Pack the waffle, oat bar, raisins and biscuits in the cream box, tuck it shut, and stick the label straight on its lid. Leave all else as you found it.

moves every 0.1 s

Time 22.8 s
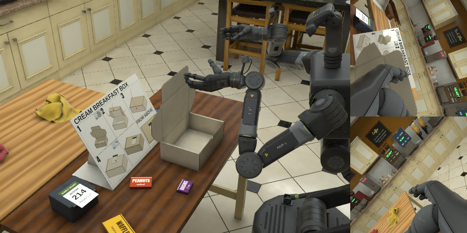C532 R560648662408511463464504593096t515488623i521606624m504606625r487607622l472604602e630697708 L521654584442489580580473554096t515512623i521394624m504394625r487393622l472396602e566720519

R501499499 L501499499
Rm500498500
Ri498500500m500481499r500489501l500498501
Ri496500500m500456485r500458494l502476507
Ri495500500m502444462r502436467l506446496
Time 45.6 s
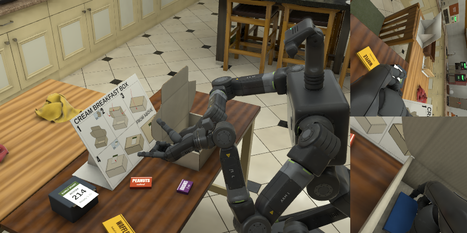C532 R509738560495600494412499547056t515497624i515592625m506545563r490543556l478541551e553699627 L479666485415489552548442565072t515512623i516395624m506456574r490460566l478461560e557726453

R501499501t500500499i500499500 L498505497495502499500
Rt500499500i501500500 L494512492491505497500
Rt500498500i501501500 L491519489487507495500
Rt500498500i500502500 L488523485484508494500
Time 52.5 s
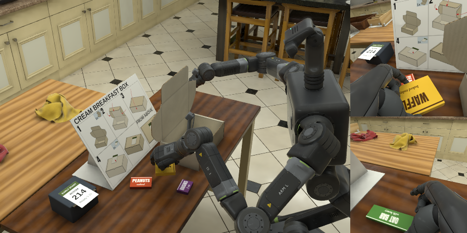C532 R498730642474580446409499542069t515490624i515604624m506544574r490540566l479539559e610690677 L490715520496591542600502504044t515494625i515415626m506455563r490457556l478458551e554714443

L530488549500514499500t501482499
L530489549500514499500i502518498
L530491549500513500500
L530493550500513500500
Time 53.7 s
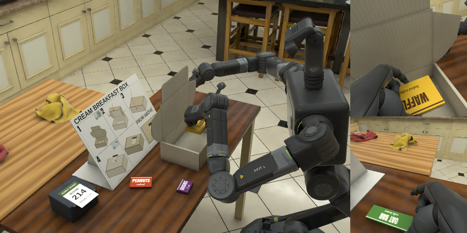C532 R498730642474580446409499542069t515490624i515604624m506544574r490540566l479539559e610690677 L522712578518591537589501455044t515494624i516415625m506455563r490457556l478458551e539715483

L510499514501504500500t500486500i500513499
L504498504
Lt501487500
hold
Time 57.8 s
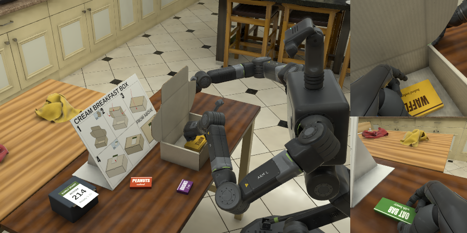C532 R495739636478579442406498533020t516522624i515569625m506544574r490540566l479539559e605695674 L521731581519591537588501453063t515507624i514401626m506457572r490459563l478461557e546725481

R501500498t501526492i504474491m500500497 L496451489499498501500m500499503r500500502l500500502
R501497498t501525493i504478493m500500497r500500497 L495447483499498501500r500500502
R501493499t500523494i503477493m500500497r500500497l501500497 L494447476499498500500t500499500i501500500
R505485506502500499500t500519495i502480494m500500497 L492454467499498500500r500500502l501500501
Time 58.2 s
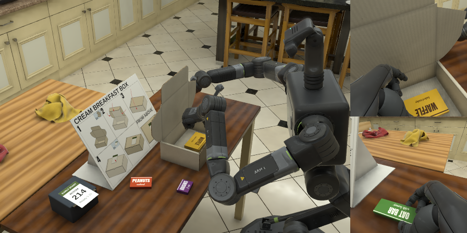C532 R495738636479579442405498533018t515523624i516568625m506544570r490540562l479539556e605695674 L519711574517591537589501455061t515505625i515401626m506456574r490459565l478461558e539715481

R513474518506500497500t501511498i500488497m500500497r500500497 L490462459499498500500l501500501
R522466529509500495500t502507499i501492498m500500497r500500497l500500498 L488476451499498500500
R527463534511499493500t501506499i501493499m500500497l500500498 L486489446499497500500r500501500
R532464529510499491500t501509498i501492498m500500497r500501497 L485503445
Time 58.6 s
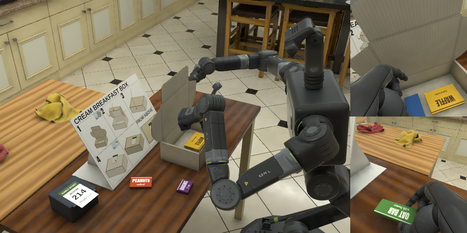C532 R504726647485586452405501532020t515522624i515569626m507544566r490540559l479539553e611687677 L514704555515592536591501459061t515505625i515401626m506456574r490460566l479461559e538710469

R538465518508499491500t501511498i501491498m500500497l500501498 L485513446499498501500
R543467503505500490500t501512498i501489498 L486520447499498501500e525507450
R546473488502500490500t501514497i502487497m500501498r499501499 L489523448499497501500
R547477476499501490500t501515497i502485496l500501499 L490525448
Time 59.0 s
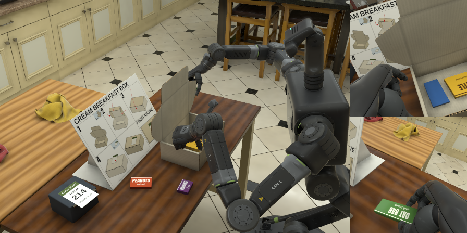C532 R521715648496590457406511533019t515523624i515569626m507545563r490541557l479540552e621679679 L509711535513592536592502461061t515505625i515401626m506456574r490460566l479461559e548713450

R546481470498501491500t501513497r499501499 L492527449500498500500
R544482466497501491500t501512497i502486496r500501499 L494529450500498500500
R541484462496501492500i502487497r500502499l500501500 L495531451
R536486456496501494500 L496531458
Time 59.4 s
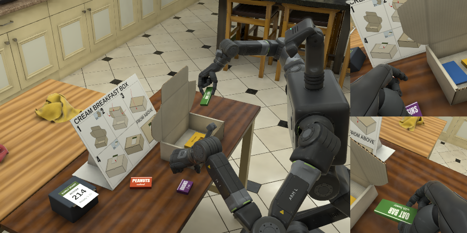C532 R538709635505589454409522534019t515522624i515568625m507545563r490543556l478542551e630674680 L506723515513592536593502463061t515505625i515401626m506456574r490460566l479461559e563715434

R526488450496501496500t501516497i502486497 L497526469
R512493446496501499500i502485496 L499517483499500500500
R497498444496501503500e467513501 L499508492
R484502446496501506500t501513497i503486496
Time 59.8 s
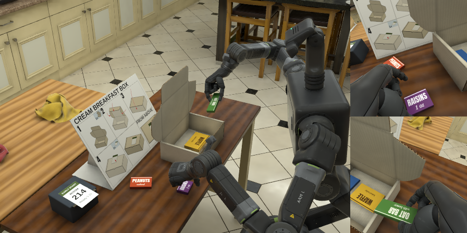C532 R541706615503587450409523535019t515523624i514569626m507545563r490543556l478542551e624676680 L506729509513593535593502463061t515505625i515401626m506456574r490460566l479461559e570715428

R476503447496501508500t501510498i502489497
R473505450497501509500t500505499i501494499
R472506450497501510500i500495499m500500502r500499501l501499501
R472506451497502510500t501507499i501493499m500499502
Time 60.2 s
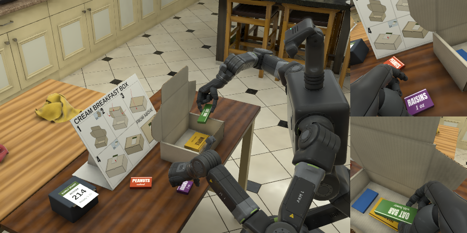C532 R530709595492584447407514535020t515522624i515569626m507545564r490543556l478541551e603685676 L505729509513593535593501463061t515505625i515401626m506456574r490460566l479461559e570714428

R471506451497502510500t501509498i501491498m500500501e446523475
R471506451498502510500t501511498i502489498
R471506452498502510500t501512498i502488497m500500499r500501499l500501499
R475505456498501509500t501513497i502486496m500500499
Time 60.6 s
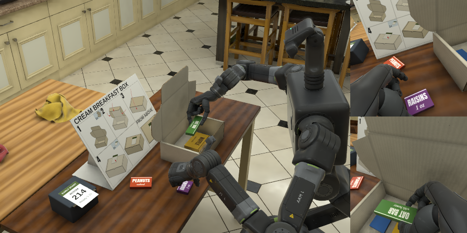C532 R518711576480581444407503537019t515523624i515569626m507545564r490543557l478541551e583694665 L505729509513593535593501463061t515505625i515401626m506456574r490460566l479461559e570714428

R481504467498501508500t501515497i502485496
R489502479
R496501491i501487497
Rt501510498i501491498m500500499
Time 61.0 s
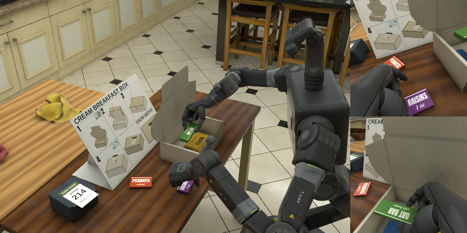C532 R514712568476579443407499538019t515523624i515569625m507545563r490543556l478542551e575699657 L505729509513593535593501463061t515505625i515401626m506456574r490460566l479461559e570714428

Rt501507499i501494499
R501499501500500501500t501506499i501494499m500500501r500500501l500500501
hold
Rm500500502r500499501l501499502
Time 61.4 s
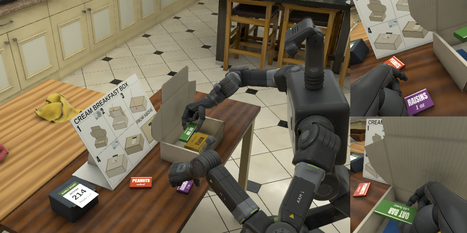C532 R514712568475579443407498538020t516522624i515569626m507545564r490543557l478542552e575699657 L505729509513593535593501463061t515505625i515401626m506456574r490460566l479461559e571714428

Rr500499501
Rm500499501
R501499501m500499501 L501499501
R501499502 L501499502
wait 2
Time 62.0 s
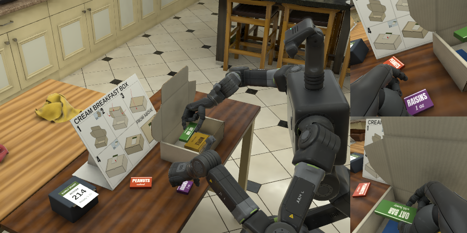C532 R514712568475579443407498538019t516522624i515569626m507544565r490542558l479541553e575699657 L505730509513593535593501463061t515505625i515401626m506456574r490460566l479461559e570715428

hold
R501506501500501500500
R501514502e504505501
R501527503500502500500e508511502
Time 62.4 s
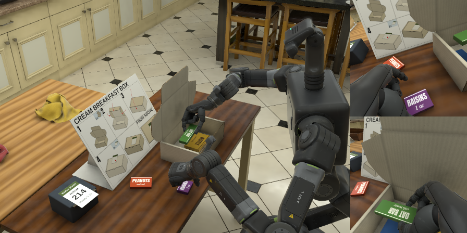C532 R514716569475579444408498539019t516522624i515569626m507544565r490542558l479541553e576700657 L505730509513593535593501463061t515505625i515401626m506456574r490460566l479461559e570715428

R500535504500502500500e511515502
R501538504500502499500
R501534503
R501526502500501500500
